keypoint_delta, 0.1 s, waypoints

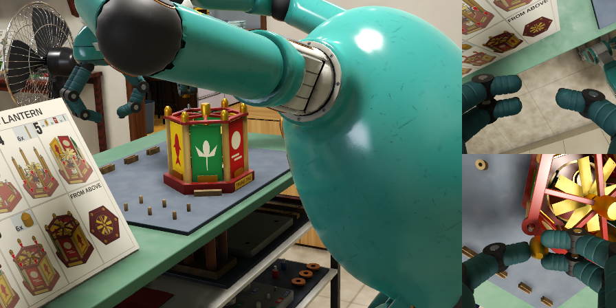R -115 243 1463, 3 100 -6, 30 -7 -95, 8, tips 0 -15 130, 12 10 131, -12 9 131. L -199 195 974, -1 100 0, 85 1 53, 29, tips 0 24 130, 12 -23 131, -12 -23 131. Base. Camera 445, -1 26 97, 100 4 0

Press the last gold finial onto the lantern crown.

R502504503502499494498501509t500503499i500496499m500498499 L500500501t500501500i500499500m500499500
